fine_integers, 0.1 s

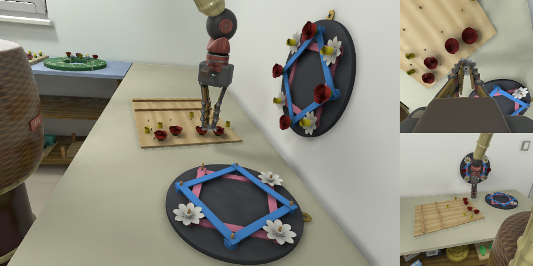R 681 41 869, 0 0 -100, 88 -48 0, 14. Base. Camera 513 -656 1161, 18 89 -42, 98 -15 10
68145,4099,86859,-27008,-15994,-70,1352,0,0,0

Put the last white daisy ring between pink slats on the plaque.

66685,-1420,86786,-27581,-15058,75,1198,-8,-2,-1
